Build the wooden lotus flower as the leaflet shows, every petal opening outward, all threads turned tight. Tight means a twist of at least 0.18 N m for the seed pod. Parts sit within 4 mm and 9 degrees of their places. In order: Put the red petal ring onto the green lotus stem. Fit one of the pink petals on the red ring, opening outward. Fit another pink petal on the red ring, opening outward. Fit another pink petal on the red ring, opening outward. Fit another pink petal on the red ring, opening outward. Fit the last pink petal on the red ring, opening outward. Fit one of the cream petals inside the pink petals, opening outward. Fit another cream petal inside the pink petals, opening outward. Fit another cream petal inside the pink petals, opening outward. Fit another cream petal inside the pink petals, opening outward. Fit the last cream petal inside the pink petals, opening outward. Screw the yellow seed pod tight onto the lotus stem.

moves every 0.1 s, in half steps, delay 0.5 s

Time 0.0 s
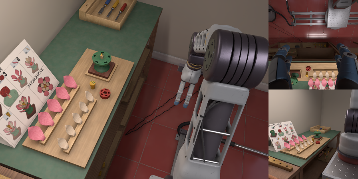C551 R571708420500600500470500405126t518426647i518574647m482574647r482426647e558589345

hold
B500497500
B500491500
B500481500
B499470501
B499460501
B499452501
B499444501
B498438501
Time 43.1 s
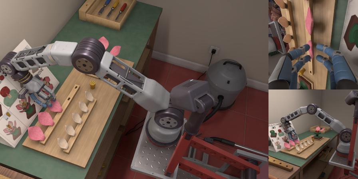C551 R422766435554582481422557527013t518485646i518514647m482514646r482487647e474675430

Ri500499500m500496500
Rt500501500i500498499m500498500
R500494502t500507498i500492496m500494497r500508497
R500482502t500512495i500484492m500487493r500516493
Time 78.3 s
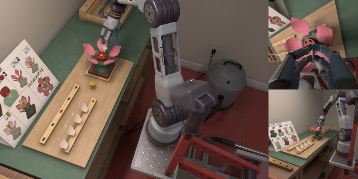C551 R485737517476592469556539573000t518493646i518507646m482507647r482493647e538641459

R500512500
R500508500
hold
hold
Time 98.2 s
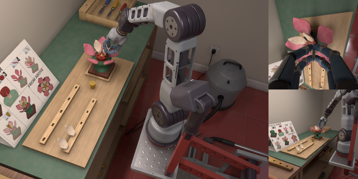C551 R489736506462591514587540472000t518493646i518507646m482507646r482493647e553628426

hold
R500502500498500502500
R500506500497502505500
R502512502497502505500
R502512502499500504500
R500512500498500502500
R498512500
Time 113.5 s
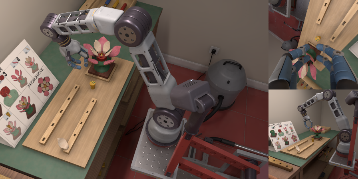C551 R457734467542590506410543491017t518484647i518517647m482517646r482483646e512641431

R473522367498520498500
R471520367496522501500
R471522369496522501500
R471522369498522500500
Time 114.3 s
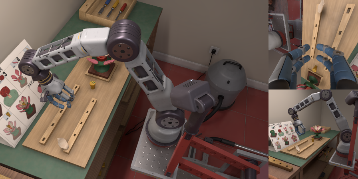C551 R445742413542590493411543517017t518484647i518517647m482517646r482483646e504643414

R491544463498506500500
R494544481
R496540491
R500524498
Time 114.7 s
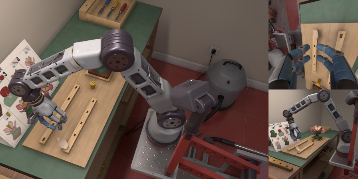C551 R441748391542590488414544527017t518484647i518517647m482517646r482483646e499647406

hold
hold
hold
hold
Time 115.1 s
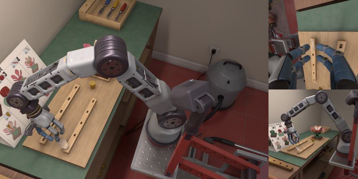C551 R439756386541590486415544529017t518484647i518517647m482517646r482483646e494651404

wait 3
R506512497
R511524496
R515534493
R515534493t500502500i500497500m500499500r500501500
R515534495t500505500i500494500m500495500r500504500
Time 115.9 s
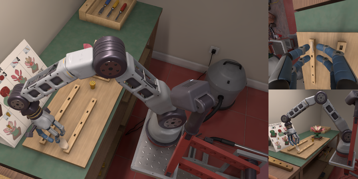C551 R439758386541590486415544529017t518484647i518517647m482517646r482483646e494651404

R513528495t500505500
Rt500505500i500494499m500495500r500504500
R504506499t500505500i500494499m500495500r500504500
Rt500505500i500494500m500495500r500504500
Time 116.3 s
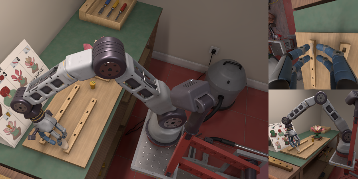C551 R442764385541590486415544529016t518484647i518516647m482517646r482483646e493652403

Rt500500499m500495500r500504500
Rt500499499i500501500m500495500r500504500
Rm500499500r500505500
Rt500507498i500492496m500494497r500506497
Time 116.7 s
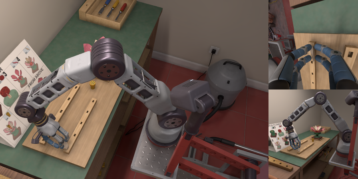C551 R444767384541590486415544529003t518490647i518509646m482511647r482488646e493652403

R500494498t500512496i500483493m500486493r500513494
R498482498t500515494i500478490m500479489r500519490
R498468500
R498458502t500514493m500481490r500518490
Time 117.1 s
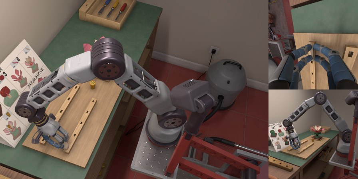C551 R444767385541590486415544529003t518489646i518508647m482508647r482491647e493652403

R503446516500494500500m500482490
R512438541500480500500
R522440573500464500500
R532452602500450500500
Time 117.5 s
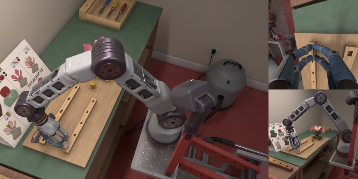C551 R444764384541590486415544529000t518492646i518506647m482506646r482492646e494651403

R537462619502442500500
R540464625502440500500
R542466624502438500500
R542466626502438500500
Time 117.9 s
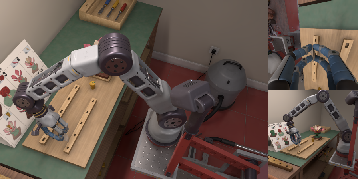C551 R446753392542590491412543518000t518492646i518506647m482506646r482492646e500646406

R540466627502436500500
R540466627502438500500
R540468625502438502500
R542468626502438502500i500480489m500483491r500517492
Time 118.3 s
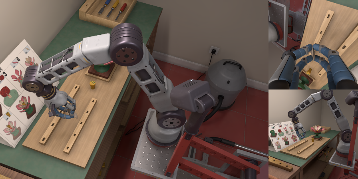C551 R454745417542590508411543482000t518492646i518506647m482506646r482492646e510640411

R542466626502436500500
R542466626502436500500
R540466627502438502500
R542466626502438502500
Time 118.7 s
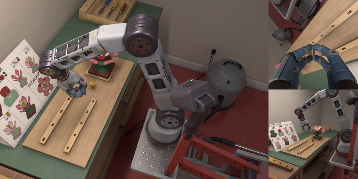C551 R462738443534591525427542447000t518492646i518506647m482506646r482492646e522634416

R540470623502440500500
R539480617502442500500
R531500600502452500500
R524524575502464502500
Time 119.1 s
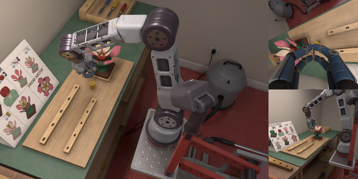C551 R470732468520591536455542421000t518492646i518506646m482506646r482492646e537630419

R513542546502476502500
R508546523
R502534508500496500500t501515493m500483492
R500518502
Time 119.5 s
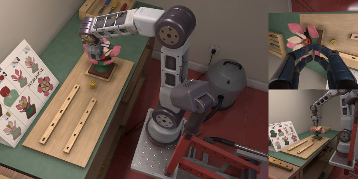C551 R477728491505591541488541410000t518492646i518506646m482506646r482492646e546628420

R500504500
hold
hold
hold
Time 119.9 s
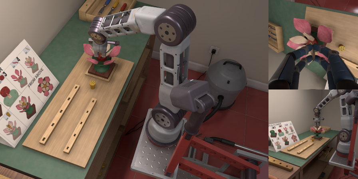C551 R479736498500591542498542409000t518492646i518506646m482506646r482492646e544629423

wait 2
R500502500498502498500t500515492i500479488r500516492
R500506500493504495500
R500510502491504496500
R500512502493504497500
R500510500
R500510500
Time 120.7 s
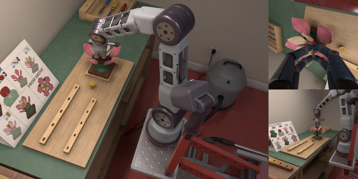C551 R479736498500591542498542409000t519492646i518506646m482506646r482492646e544629424

R500510500
R500512500
R500512500
R500512500
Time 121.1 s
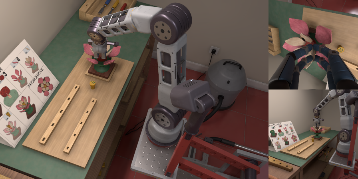C551 R479738498503593537496537407000t518492646i518506646m482506646r482492646e542630426

R500510500
hold
hold
hold
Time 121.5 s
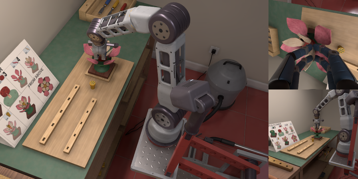C551 R479740498503593537496537407000t518492646i518506646m482506646r482492646e541630426

Rt500508497i500489495m500492497r500508497
Rt500499500i500499500m500499500r500501500
Ri500501500m500501500r500499500
hold
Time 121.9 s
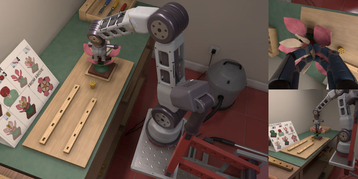C551 R479742498503593537496537407000t518492647i518507647m482507647r482491646e540630427

Rt500500499i500501499m500501499r500499499
Rt500499499
Rt500495500i500505500m500505500r500495500
Rt500492500i500510500m500509500r500492500
Rt500494500i500508500m500507500r500494500
Rt500498500
Ri500501500
Rr500500501
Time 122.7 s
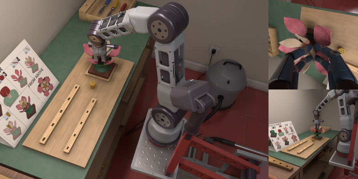C551 R479742498503593537496537407004t518489646i518509646m482509646r482489646e540630427

R499490496
R500474490
R499452484t500495500i500504500m500505500r500496500
R496434480500502498500
R492438477494520501500i500504500
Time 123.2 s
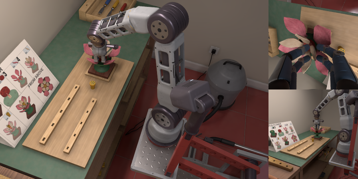C551 R479742498503593537496537407017t518484646i518517646m482516646r482483646e540630427

R487462472486548503500
R484488470483572505500
R481500467481582508500
R481504467482582512500
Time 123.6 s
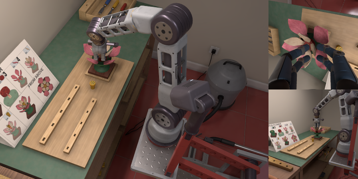C551 R479733495504593537496537407023t518480646i518519646m482519646r482481647e544629423

R481506467482582514500
R483506467485582515500
R483508467487584517500
R485516466491578518500
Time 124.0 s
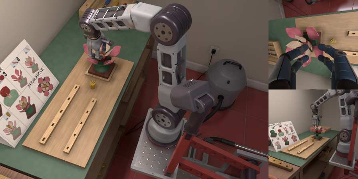C551 R476728489513596524456527414026t518479646i518521646m482521646r482479647e540630425

R488526470493570518500
R491538475497558515500
R493548483498544511500
R494554489500528508500
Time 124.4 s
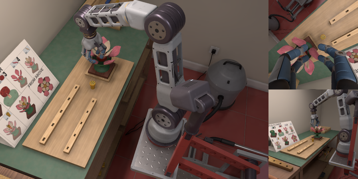C551 R472730481512599506414513451026t518479646i518521646m482521646r482479647e538631427

R497556493499518506500
R499556496499510504500
R500556498
R500556500
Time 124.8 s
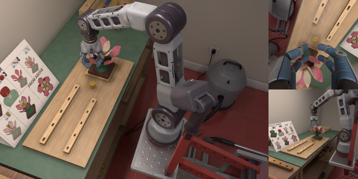C551 R470737476503600500401503490026t518479646i518521646m482521646r482479647e538631427

R500556498
R500552500
R500546500
R500532500
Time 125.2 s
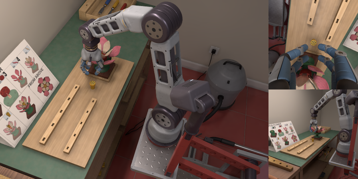C551 R469748475500600500400500499026t518479646i518521646m482521646r482479647e534632430

R500516500
hold
hold
hold
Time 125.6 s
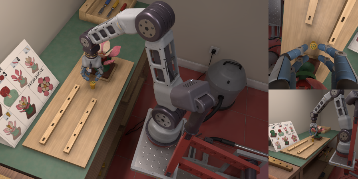C551 R470759475500600500400500499026t518479646i518521646m482521646r482479647e529634434

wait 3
R498514500
R496528503
R496540503
R498538502t500501500i500499500m500499500r500502500
R500538500t500504500i500495500m500496500r500505500
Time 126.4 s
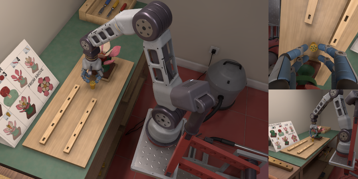C551 R470761475500600500400500499026t518479646i518521646m482521646r482479647e528635434

R500530500
R500518500t500504500i500495500m500496500r500505500
Rt500504500i500495500m500496500r500505500
R500500500t500504500i500495500m500496500r500505500
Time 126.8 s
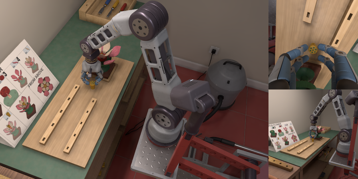C551 R469768475500600500400500499026t518479646i518521646m482521646r482479647e524637437

Rt500504500i500495500m500496500r500505500
Rt500504500i500498500m500496500r500501500
Rt500499500i500501500m500495500
Rt500501500i500497499m500498500r500504499
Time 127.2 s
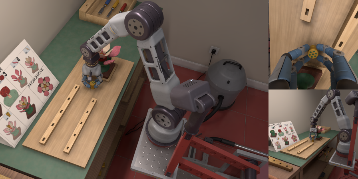C551 R469772475500600500400500499015t518484646i518515646m482517646r482485647e522638439

R500490500t500505498i500491497m500493497r500510497
R500470500t500510496i500486494m500489494r500515494
R500446500t500507497i500489496m500491496r500511496
R500426500
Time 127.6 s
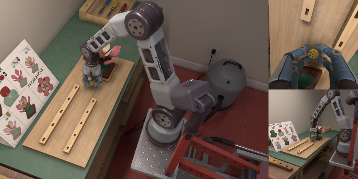C551 R469772475500600500400500499010t518487647i518513647m482513647r482487647e522638439

R500404500
R500380500
R501364504500494500500i500489496r500510496
R502360510500484500500t500507497i500488495m500490496r500512495
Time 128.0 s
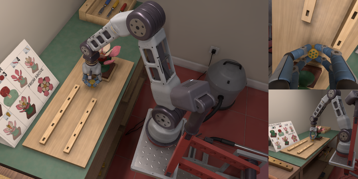C551 R469766475500600500400500499006t519489646i518511646m482510645r482490646e525637437

R506376521500462498500t500508497i500486494m500489495r500513494
R511406537500436498500m500488495r500514494
R513440548500418498500m500489495
R516468554500412498500r500514494
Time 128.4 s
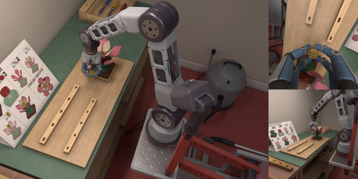C551 R469743475499600500400499498006t519489646i518511646m482511646r482490647e536631429

R514482554502410500500
R516488552502410500500
R516488550502410500500
R514488552500410498500
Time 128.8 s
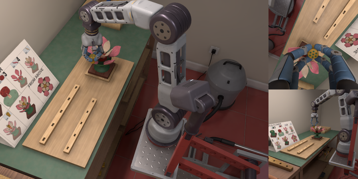C551 R471723482500600500408500460005t519490646i518511646m482510645r482490646e542630426

R514488552500410498500
R514492552502410500500
R516502550502414500500
R515520546500420500500
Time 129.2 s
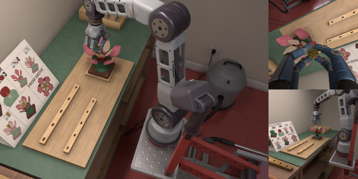C551 R474720492500600500449500414005t519490646i518511646m482510645r482491646e541630430

R509540537500436500500
R507556525502456500500
R503564514502476500500
R503556506500490500500i501486494m501490496r501513494
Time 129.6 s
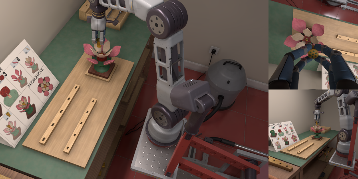C551 R477719503500600500508500400005t519490646i518511646m482510645r482491646e540632435

R502538502500496500500
R500518500
hold
hold
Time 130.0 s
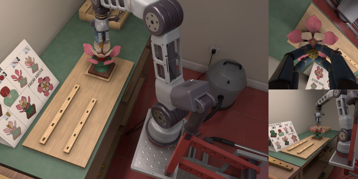C551 R479729508500600500541500409005t519490646i518511646m482510645r482491646e537634440

hold
hold
Rt499508496i501486493m501491496r501513494
Ri501485493m501491496r501513494
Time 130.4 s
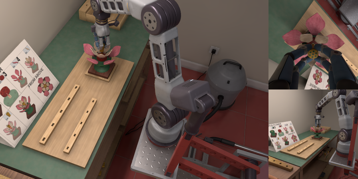C551 R479734509500600500542500409005t519490646i518511646m482510645r482491646e536635441

Ri501486493m501491496r501513493
Ri501486494m501491496r501513494
Ri501486494m501491496r501513494
Ri501486494m501491496r501513494
R500502500i501486494m501491496r501513494
R500506500i501486494m501491496r501513494
R502510500i501485494m501491497r501513495
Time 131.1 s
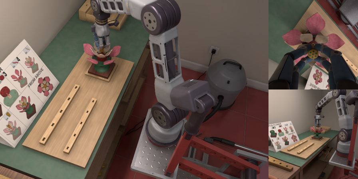C551 R479734509500600500542500409005t519490645i518511646m482510645r482491646e536635441

R502512500i501485494m502491497r501513495
R500512500i502485493m502491496r502513494
R500512500i502485493m502490496r502513494
R500510500i502485493m502490496r502513494
R500510500i502485493m502490496r502513494
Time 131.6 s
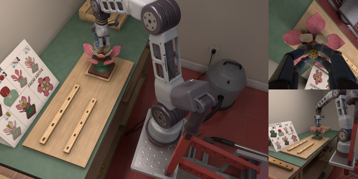C551 R479734509500600500542500409005t519490645i518511646m482510645r482491646e536635441

R500510500t498507497i502485493m502491496r502513494
R500512500i502485493m502491496r502513494
R500510500i502485493m502491496r502513494
R500510502i502485494m502490496r502513494
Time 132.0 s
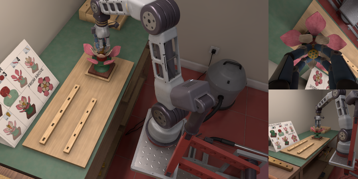C551 R479737509500600500542500409005t519490645i518511646m482510646r482491646e535635442

R500510500i502485494m502490496r502513494
R500512500i502485494m502490496r502513494
R500508500i502485493m502491496r502513494
Ri502486493m502491496r502513494
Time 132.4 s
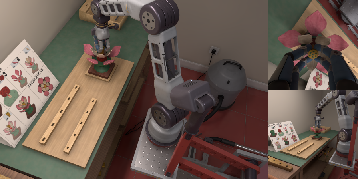C551 R479739509500600500542500409005t518490646i518510646m482510646r482491646e534635443

Ri502486493m502491496r502513494
Ri502486494m502491496r502513494
Ri502486494m502491496r502513494
R500504500500508500500i502486494m502490496r502513494
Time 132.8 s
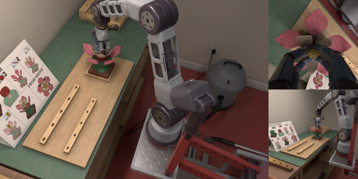C551 R479741509500600500542500409005t518489646i518510646m482510646r482491646e534636443

R500504500500550500500i502486494m502490496r502513494
R502504500500596500500i502486494m502490496r502513494
R502504498500622502500i502486494m502490496r502513494
R502504498498628502500i502486494m502490496r502513494
R502504498498630500500i502486494m502491496r502513494
R502504498498630500500i502486494m502491496r502513494
R500504498500630500500i502486494m502491496r502513494
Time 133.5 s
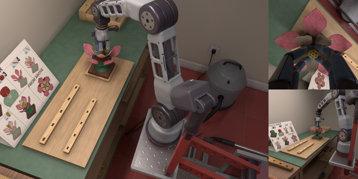C551 R479741509500600500522500403005t518490645i518510646m482510645r482491646e534636443

R500504498500630500500i502486494m502491497r502513494
R500504498498628500500i502486494m502491496r502513494
R500504498498628502500i502486494m502491497r502513494
R499504496500630502500i502486494m502491496r502513494
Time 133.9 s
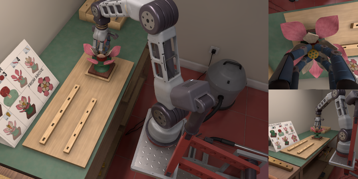C551 R479741509500600500439500420005t518489645i518510646m482510645r482491646e534636443

R499504496500630500500i502486494m502491496r502513494
R497504496500630500500i502486494m502490496r502513494
R498504498500630500500i502486494m502490496r502513494
R498504498500628502500i502486494m502491496r502513494
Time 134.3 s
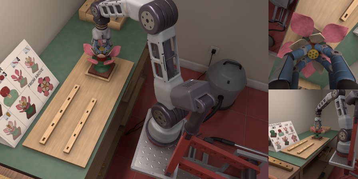C551 R479741509500600500400500496005t518489645i518510646m482510645r482491646e534636444

R498504498500628502500i502486494m502491496r502513494
R498504498500630502500i502486494m502491496r502513494
R498504500498630500500i502486494m502490496r502513494
R498504500498630500500i502486494m502490496r502512494
